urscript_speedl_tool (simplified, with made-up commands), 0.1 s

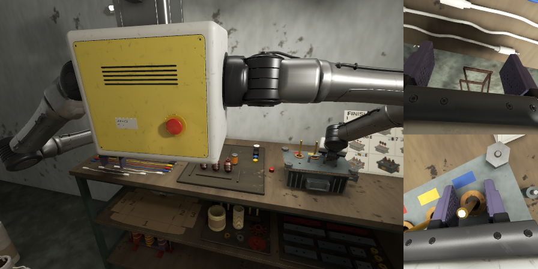R 549 441 787, 36 73 58, 86 -1 -52, 37. L -463 513 886, 0 100 0, 98 0 -22, 94. Base. Camera 573, -1 38 92, 100 4 0

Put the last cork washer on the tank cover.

right: speedl(in_tool([-0.003, 0.003, -0.003, 0.00, 0.00, 0.00]), a=5)
right: rq_move(128)
left: speedl(in_tool([0.000, 0.000, 0.000, 0.00, 0.00, 0.00]), a=5)
left: rq_move(0)
set_base([0.000, 0.000, 0.00])
